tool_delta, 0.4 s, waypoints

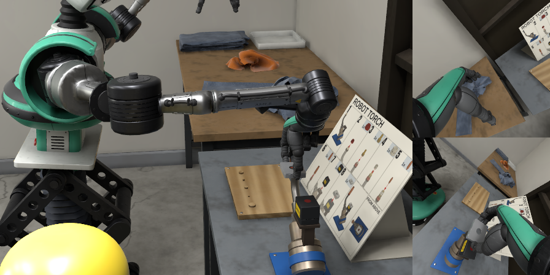R 172 515 1106, -1 100 0, -8 0 100, 51, tips 15 13 124, 24 79 125, 6 79 125, -10 42 56, -22 42 51. L 28 314 1856, 0 100 0, -100 0 -9, 96, tips 15 12 123, 21 -106 124, 4 -106 125, -13 -107 122, -28 -104 102. Base. Camera 777, -1 38 93, 100 2 0

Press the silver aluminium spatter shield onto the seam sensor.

R475472541501500499486t500509499i500496500m500495499r500500500l500500500 L500500500 B500500500
